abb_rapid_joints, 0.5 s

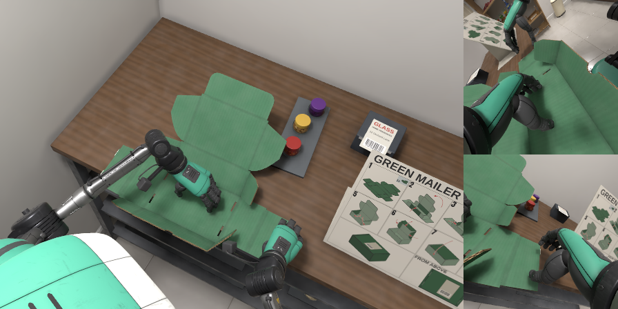R joints 10 39 -31 129 -1 -70 59, 466 -148 53, 28 11 -95, 95 -14 27, 62, tips 15 8 124, 21 85 125, 4 85 125, -13 86 121, -28 88 109. L joints 37 27 -31 92 70 -86 -55, 476 91 31, 0 0 -100, -3 100 0, 78, tips 15 0 124, 21 -93 125, 4 -93 126, -13 -94 121, -27 -93 108. Torso joints 270. Base. Camera 39 -180 1124, 48 19 -85, 45 -89 5
T_ROB_R: MoveAbsJ [9.8,39.3,-30.6,129.3,-1.2,-69.6,58.8], vmax, fine, tool0;
T_ROB_R: g_MoveTo 62.1;
T_ROB_R: Set_thumb [15.1,8.2,124.0];
T_ROB_R: Set_index [21.1,85.4,125.4];
T_ROB_R: Set_middle [4.4,85.1,125.3];
T_ROB_R: Set_ring [-12.7,86.1,121.4];
T_ROB_R: Set_little [-28.0,87.6,109.5];
T_ROB_L: MoveAbsJ [37.2,26.6,-30.6,92.0,69.8,-86.0,-55.4], vmax, fine, tool0;
T_ROB_L: g_MoveTo 78.3;
T_ROB_L: Set_thumb [14.9,0.2,124.1];
T_ROB_L: Set_index [21.0,-93.1,125.4];
T_ROB_L: Set_middle [4.2,-93.0,125.6];
T_ROB_L: Set_ring [-12.6,-93.5,121.4];
T_ROB_L: Set_little [-27.1,-92.9,107.8];
Set_torso [270.1];
Set_base [0.0,0.0,0.0];

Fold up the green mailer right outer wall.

T_ROB_R: MoveAbsJ [-18.5,35.3,-28.3,135.3,-52.3,-56.6,94.6], vmax, fine, tool0;
T_ROB_R: g_MoveTo 61.9;
T_ROB_R: Set_thumb [15.2,8.3,124.0];
T_ROB_R: Set_index [21.0,85.1,125.4];
T_ROB_R: Set_middle [4.4,85.3,125.4];
T_ROB_R: Set_ring [-12.6,86.0,121.2];
T_ROB_R: Set_little [-27.9,87.6,109.5];
T_ROB_L: MoveAbsJ [35.0,29.7,-27.6,90.6,70.4,-84.1,-56.0], vmax, fine, tool0;
T_ROB_L: g_MoveTo 77.5;
T_ROB_L: Set_thumb [15.1,-0.3,124.2];
T_ROB_L: Set_index [21.0,-93.3,125.4];
T_ROB_L: Set_middle [4.1,-92.2,124.8];
T_ROB_L: Set_ring [-12.7,-93.3,121.4];
T_ROB_L: Set_little [-28.1,-94.7,106.8];
Set_base [0.1,0.0,0.0];
